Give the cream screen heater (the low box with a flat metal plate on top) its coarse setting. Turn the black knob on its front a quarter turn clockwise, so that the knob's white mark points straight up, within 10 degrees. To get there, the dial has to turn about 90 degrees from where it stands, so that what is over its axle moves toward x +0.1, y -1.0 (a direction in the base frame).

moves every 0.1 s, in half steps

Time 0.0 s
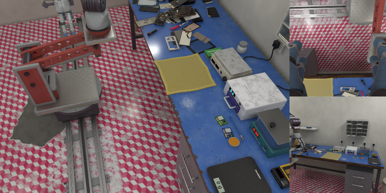C550 R397681521500600499473501596126t518426647i518574647m482574647r482426647e411595611

hold
B500497500
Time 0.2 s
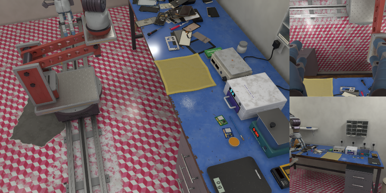C550 R397681521500600499473501596126t518426647i518574647m482574647r482426647e411595611

B500488500
B500475500
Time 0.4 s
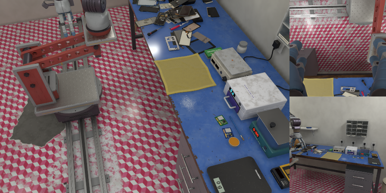C550 R398681519500600499473501596126t518426647i518574647m482574647r482426647e412595610

B500462500
B500451500
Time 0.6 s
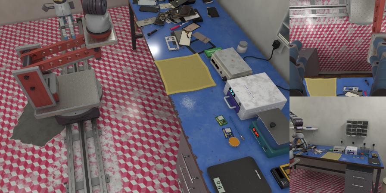C550 R400681511500600499473501596126t518426647i518574647m482574647r482426647e413595603

B500442500
B500435500
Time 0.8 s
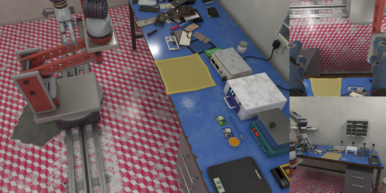C550 R403681500500600499473501596126t518426647i518574647m482574647r482426647e416595592

B500431500
B500430499
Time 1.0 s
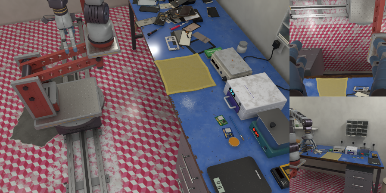C550 R407681486500600499473501596126t518426647i518574647m482574647r482426647e420595579

B500430499
B500433500
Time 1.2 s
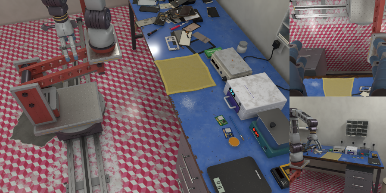C550 R410681472500600499474501596126t518426647i518574647m482574647r482426647e424595565

B500438500
B500447500
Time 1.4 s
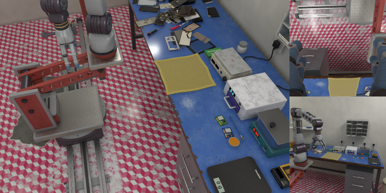C550 R414681461500600499473500596126t518426647i518574647m482574647r482426647e427595553

B500457500
B500468500
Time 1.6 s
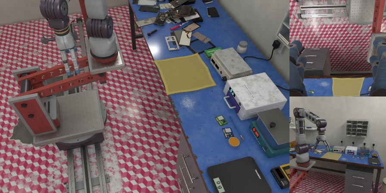C550 R416681453500600499473500596126t518426647i518574647m482574647r482426647e430595544

B500480500
hold
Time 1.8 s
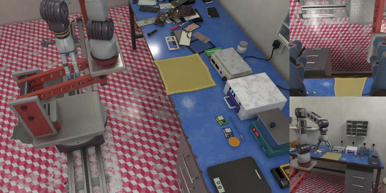C550 R417681449500600499473500596126t518426647i518574647m482574647r482426647e431595539

hold
hold
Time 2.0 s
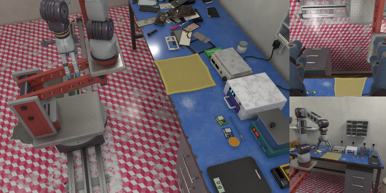C550 R417681449500600499473500596126t518426647i518574647m482574647r482426647e431595539

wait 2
Rt500502500i500498500m500498500r500502500
Rt500500499i500497500m500497500r500503500
Rt500515505i500486504m500486504r500514504
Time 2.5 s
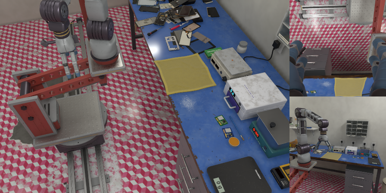C550 R417681449500600499473501596126t518427647i518572647m482572647r482428647e431595539

Rt500522506i500486504m500486504r500514504
Rt500522506i500486504m500486504r500514504
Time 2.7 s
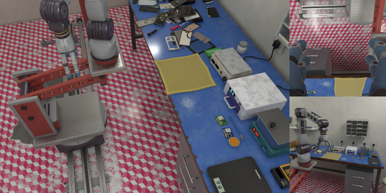C550 R417681449500600499473501596108t518439651i518563650m482563650r482437650e431595539

Rt500522504i500486503m500486503r500514503
Rt500523502i500486502m500486502r500512502
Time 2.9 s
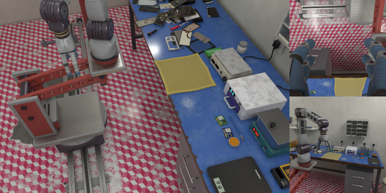C550 R417681449500600499473501596088t518452653i518556651m482556651r482444651e431595539

Rt500522500i500486501m500487501r500510500
Rt500516499i500486501m500490500r500506500
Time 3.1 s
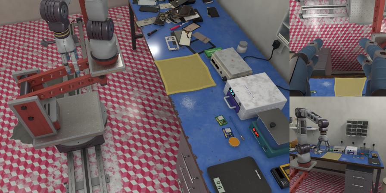C550 R417681449500600499473501596063t518468654i518547652m482547652r482451652e431595539

Rt500510498i500486500m500492500r500505500
Rt500509497i500486499m500494499r500505499
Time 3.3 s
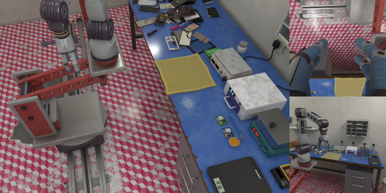C550 R417681449500600499473501596048t518475653i518539653m482542652r482454652e431595539

Rt500508496i500486499m500495499
Rt500509496i500486498m500496499r500504499
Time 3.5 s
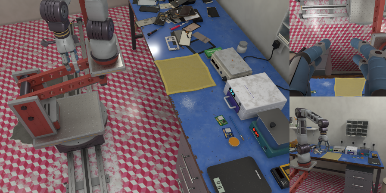C550 R417681449500600499473501596034t518481651i518531652m482538652r482458651e431595539

R505506497501486504500t500507496m500497499r500503499
R514514491503462512500t500505497i500490498m500497499r500504499
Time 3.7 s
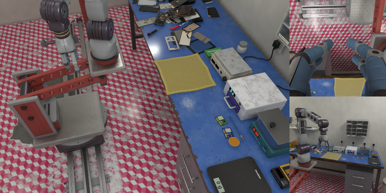C550 R417681449499600499471500596021t518486648i518523651m482537651r482460651e431595539

R529526483506432519500i500491498m500497499
R540532476510410524500i500493498m500497499r500503499
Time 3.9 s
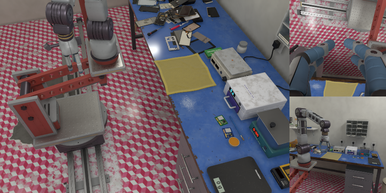C550 R419683448493600500451496587014t518488647i518518650m482535650r482462650e431595537

R549534472513396528500i500495498m500497499r500503499
R552532469513392528500i500497498m500497499r500503499
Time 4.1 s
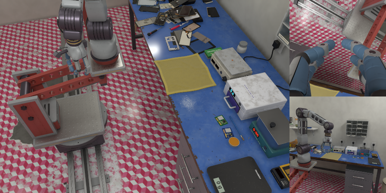C550 R422686446485599501431489572010t518488647i518515649m482533650r482463650e432595533

R558530468515392527500i500497498m500497499r500503499
R562530467517392529500m500497499r500503499
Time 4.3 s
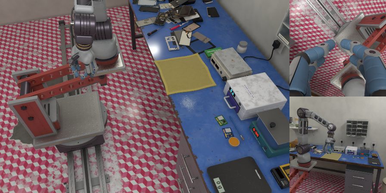C550 R429690442473596497408476532008t518488647i518512647m482531649r482465649e433595529

R568528468517392531500m500497499r500503499
R573524469517394531500m500497499r500503499
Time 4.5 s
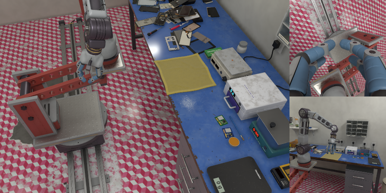C550 R435692438465593492407464495007t518488647i518512647m482530649r482467648e436596526

R582524471520394532500m500497499r500503499
R588524471520394534500m500498499r500503499
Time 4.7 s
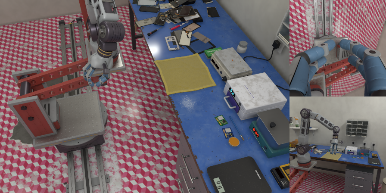C550 R441694436460591486415458468007t518488647i518512647m482528648r482468648e439597523

R595522476521394536500m500498499r500502499
R598520479519396537500m500499499
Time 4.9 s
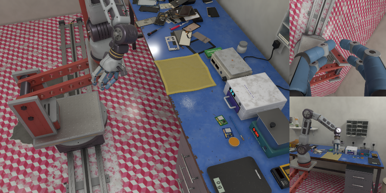C550 R452697432455586474446451431007t518488647i518512647m482527647r482470647e442597520

R605522484519398539500
R610522489518400541500
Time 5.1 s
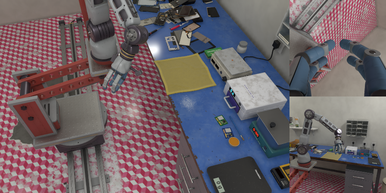C550 R462699430455581463481451415007t518488647i518512647m482526647r482471647e447598518

R614522496518402541500
R613522503516406542500
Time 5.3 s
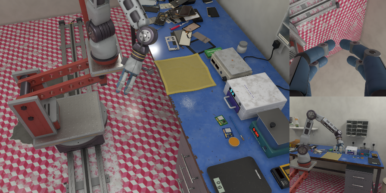C550 R471700429456578456509455411007t518488647i518512647m482526647r482471647e451599517

R613522509514410542500
R614522515510414543500
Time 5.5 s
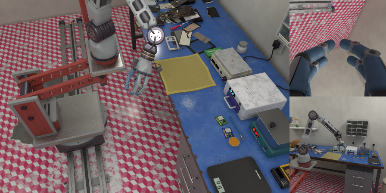C550 R482702429461575446543463418007t518488647i518512647m482526647r482471647e456600517

R612522521510416543500
R611522528508420543500
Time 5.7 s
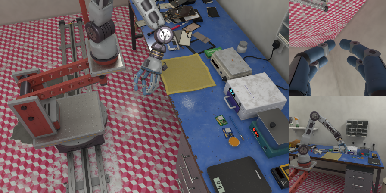C550 R497705431469570436576478438007t518488647i518512647m482526647r482471647e461602517

R606522533506424542500
R606524539503426540500
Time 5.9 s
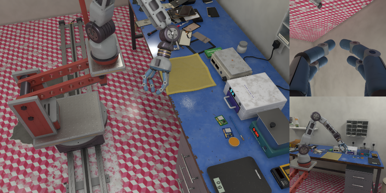C550 R508707434476568430592492461007t518488647i518512647m482526647r482471647e465603517

R604526544503428540500
R601526548501430541500
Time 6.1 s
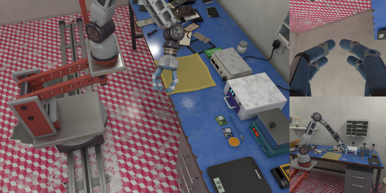C550 R519709438485566426599506485007t518488647i518512647m482526647r482471647e470604518

R599526553499432541500
R596526558497432540500
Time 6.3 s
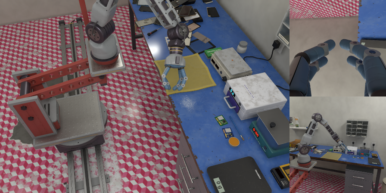C550 R529712443493564423597521508007t518488647i518512647m482526647r482471647e474606520

R594530560494434538500
R589530566494436536500
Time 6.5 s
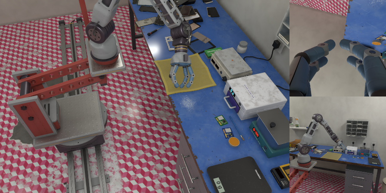C550 R539714449502562422589534530007t518488647i518512647m482526647r482471647e478607522

R586532570492438537500
R583532573492438537500
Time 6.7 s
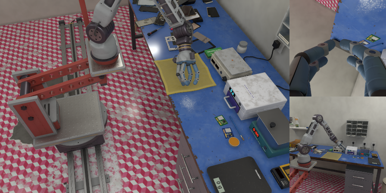C550 R548717456511561421576546546007t518488647i518512647m482526647r482471647e482609524

R581536576490438537500
R577536577490440535500
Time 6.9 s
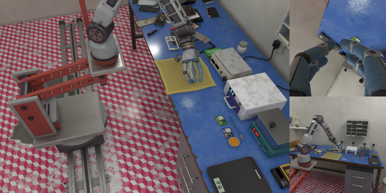C550 R556721463520560423558557559007t518488647i518512647m482526647r482471647e486611527

R574540579487442534500
R570542580487442532500
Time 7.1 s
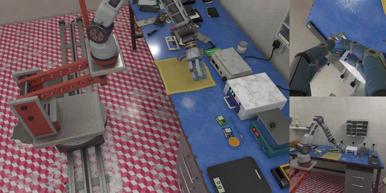C550 R564725471528560425538565566007t518488647i518512647m482526647r482471647e491613529

R566546583487444532500
R562548582486446530500
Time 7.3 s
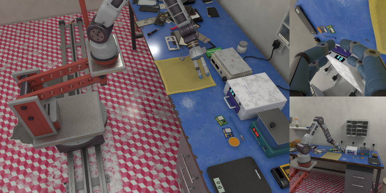C550 R571729479536560428517571568007t518488647i518512647m482526647r482471647e495616532

R561554576486448528500
R558560565487454524500
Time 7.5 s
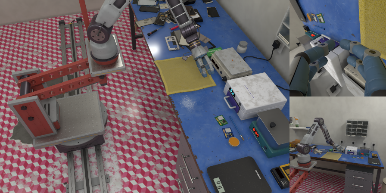C550 R576733486541560431501575566007t518488647i518512647m482526647r482471647e499619535

R547558545490464519500
R532544523494480512500
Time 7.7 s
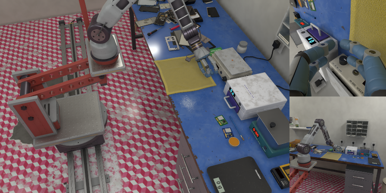C550 R583741493547561436483577561007t518488647i518512647m482526647r482471647e504624536

R517524504497492505500
R508512498500498500500
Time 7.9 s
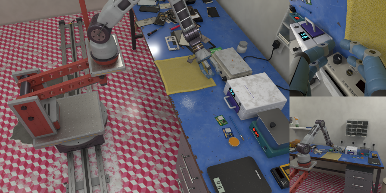C550 R585744493547561437479578559007t518488647i518512647m482526647r482471647e507626536

hold
hold
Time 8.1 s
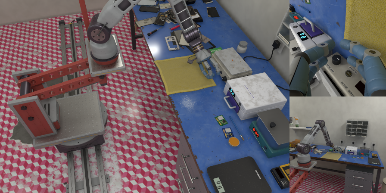C550 R585744493548561437479578559007t518488647i518512647m482526647r482471647e507626536

hold
R514504497495500497500
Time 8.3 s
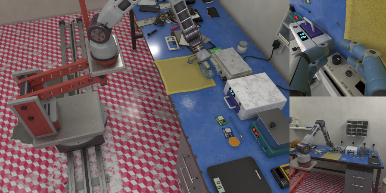C550 R585744493548561437479578559007t518488647i518512647m482526647r482471647e507626536

R529510493489500496500
R537516493487500497500
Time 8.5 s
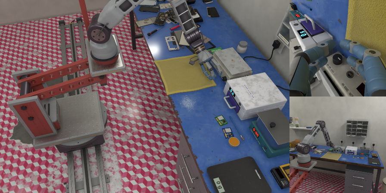C550 R589745492549557434480581556007t518488647i518512647m482526647r482471647e509629536

R535514490487500497500
R533514490489500496500
